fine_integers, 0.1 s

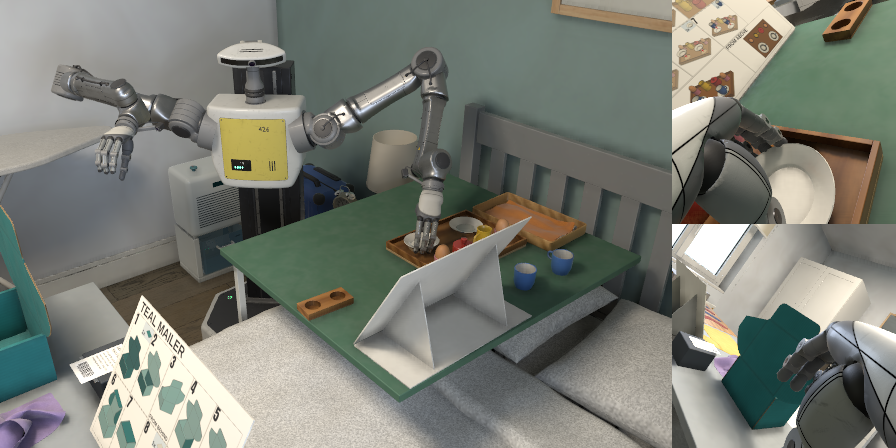R 497 -302 262, 58 -1 -81, 81 -2 58, 69, tips 12 8 134, 25 94 136, 7 93 135, -11 94 131. L 417 541 36, 4 -13 -99, -100 0 -4, 98, tips 9 8 134, 25 -106 136, 6 -107 135, -12 -105 131. Base. Camera 2108 469 978, -88 -9 -47, -10 100 -1
49678,-30232,26184,18891,18412,5968,6931,1163,816,13402,2481,9393,13558,661,9341,13550,-1135,9405,13139,41684,54069,3599,21741,-21722,1869,9847,899,825,13361,2489,-10634,13561,625,-10651,13532,-1164,-10474,13141,0,0,0

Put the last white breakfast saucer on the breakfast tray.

49682,-30228,26184,18903,18411,5983,6928,1211,850,13450,2479,9409,13558,658,9356,13552,-1130,9385,13137,41685,54084,3309,21735,-21730,1867,8327,805,384,13466,2399,-10310,13612,621,-10665,13533,-1168,-10460,13140,1,-5,-2
